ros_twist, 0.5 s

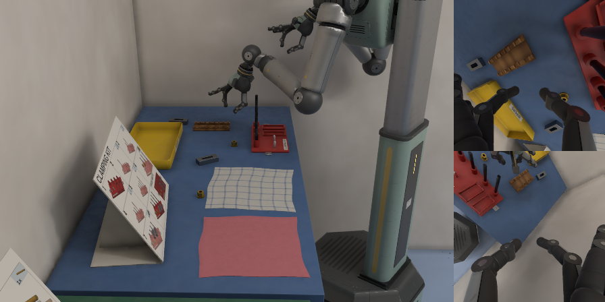R 429 6 1157, 50 33 -80, 86 -6 51, 24, tips 0 -22 145, 23 103 129, 0 20 147, -23 100 131. L 490 303 962, 31 18 -93, -95 -3 -32, 33, tips 0 26 145, 23 -102 129, 0 -24 146, -23 -100 131. Base. Camera -770 1794 1699, 59 -68 -43, -76 -65 -2

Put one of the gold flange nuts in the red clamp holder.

right_twist: {linear: {x: 0.000, y: 0.000, z: 0.000}, angular: {x: 0.00, y: 0.00, z: 0.00}}
right_gripper: {position: 0.025}
right_thumb: {thumb_x: 0.000, thumb_y: 0.000, thumb_z: 0.000}
right_index: {index_x: 0.000, index_y: 0.000, index_z: 0.000}
right_middle: {middle_x: 0.000, middle_y: 0.000, middle_z: 0.000}
right_ring: {ring_x: 0.000, ring_y: 0.000, ring_z: 0.000}
left_twist: {linear: {x: -0.114, y: 0.127, z: -0.068}, angular: {x: -0.09, y: 0.60, z: -0.93}}
left_gripper: {position: 0.033}
left_thumb: {thumb_x: 0.000, thumb_y: 0.000, thumb_z: 0.000}
left_index: {index_x: 0.000, index_y: 0.000, index_z: 0.000}
left_middle: {middle_x: 0.000, middle_y: 0.000, middle_z: 0.000}
left_ring: {ring_x: 0.000, ring_y: 0.000, ring_z: 0.000}
cmd_vel: {linear: {x: 0.000, y: 0.000}, angular: {z: 0.000}}
